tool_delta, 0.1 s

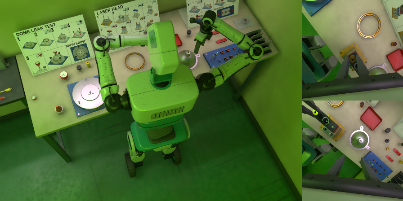R 355 1395 1006, 0 100 0, 58 0 82, 62. L 98 1493 939, 0 100 0, 3 0 100, 25. Base. Camera 2506, 4 91 42, 100 -5 0

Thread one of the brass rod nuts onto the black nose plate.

L500500504500500500488 B500500500
